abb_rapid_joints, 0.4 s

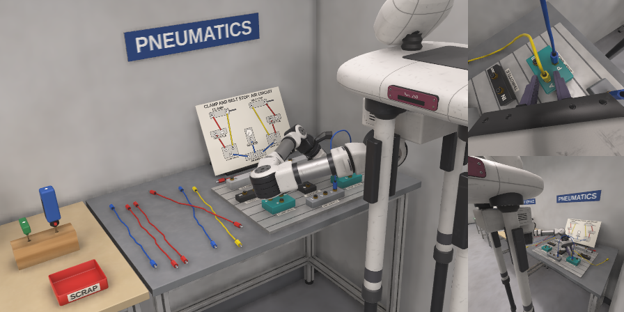R joints -62 75 94 119 66 69 -118, 594 -142 71, -28 -65 -70, -92 39 1, 30. Torso joints 677. Base. Camera -708 1072 892, 79 -47 -39, -53 -85 -6
MoveAbsJ [-61.7,75.1,94.0,119.3,65.9,69.5,-118.4], vmax, fine, tool0;
g_MoveTo 29.9;
Set_torso [677.3];
Set_base [0.0,0.0,0.0];

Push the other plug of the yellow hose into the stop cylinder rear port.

MoveAbsJ [-61.4,76.7,91.0,118.3,64.2,72.5,-118.0], vmax, fine, tool0;
g_MoveTo 31.4;
Set_base [-0.1,0.3,0.0];
